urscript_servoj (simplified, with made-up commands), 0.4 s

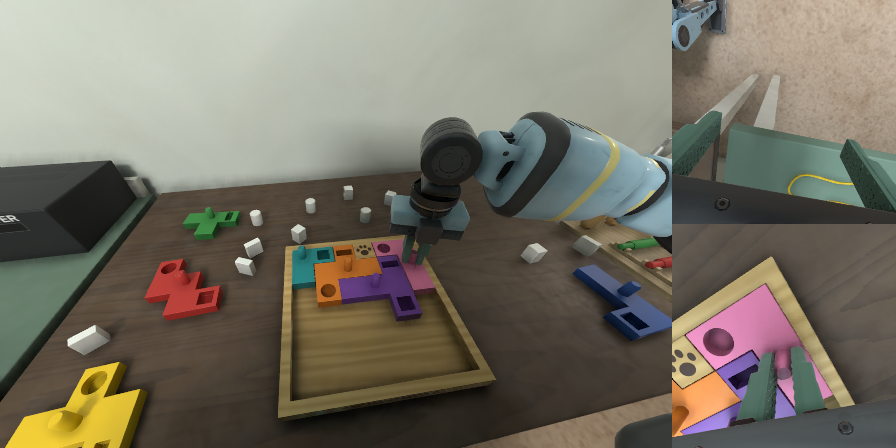R joints 130 46 -86 110 95 -96 -96, 500 -208 44, 0 0 -100, -33 -94 0, 15. L joints 119 137 -60 137 113 -104 3, 161 505 114, 0 0 -100, 1 100 0, 110. Torso joints 261. Base. Head -10 40. Camera 241 -14 371, 75 -13 -65, -17 -99 0
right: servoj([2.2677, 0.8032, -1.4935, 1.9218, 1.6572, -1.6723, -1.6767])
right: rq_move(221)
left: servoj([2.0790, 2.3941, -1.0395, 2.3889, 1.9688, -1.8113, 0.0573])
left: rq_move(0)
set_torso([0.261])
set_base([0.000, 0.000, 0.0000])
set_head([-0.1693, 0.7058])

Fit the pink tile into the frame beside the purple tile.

right: rq_move(179)
set_base([0.000, 0.000, -0.0001])
